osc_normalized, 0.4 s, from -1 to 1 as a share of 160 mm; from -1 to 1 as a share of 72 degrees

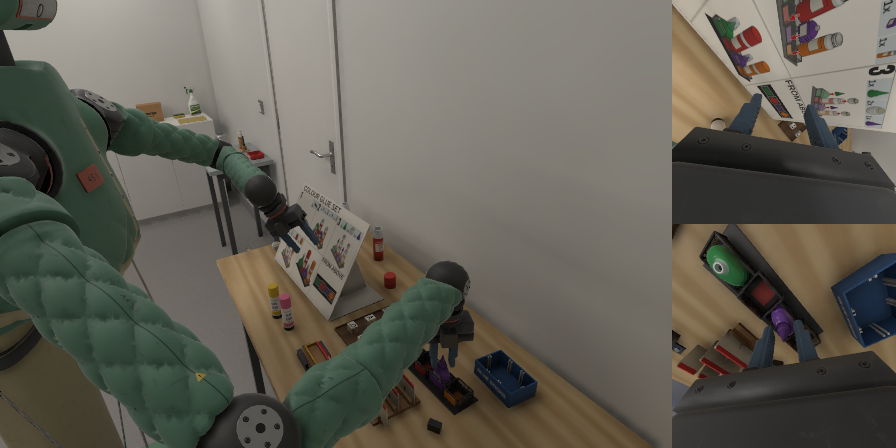R 824 -260 69, 1 -1 -100, 98 -19 1, 28. L 582 168 181, 50 -7 -86, 77 -41 48, 60. Base. Camera 500 -892 756, 15 89 -44, 98 -20 -7

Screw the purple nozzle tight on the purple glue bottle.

[0.000, -0.003, 0.002, 0.001, 0.004, 0.252, 1.00, 0.000, 0.000, 0.000, 0.000, 0.000, 0.000, -0.09, 0.000, 0.000, 0.000]
